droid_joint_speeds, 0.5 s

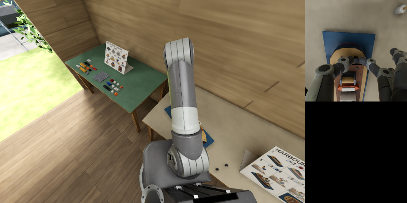R joints -5 46 -26 114 30 29 10, 528 -156 92, 3 -6 -100, 42 -91 7, 12, tips 0 -18 176, 30 96 175, 0 17 178, -30 103 173. Torso joints 888. Base. Camera 11 148 926, 57 -7 -82, -12 -99 0

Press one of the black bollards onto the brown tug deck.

[-0.01, -0.02, -0.01, 0.01, -0.01, 0.02, 0.00, 1.00, 0.000, -0.006, 0.002, 0.000, 0.016, -0.009, 0.000, 0.011, 0.004, 0.000, 0.010, -0.007, 0.000, 0.000, 0.000, 0.000]
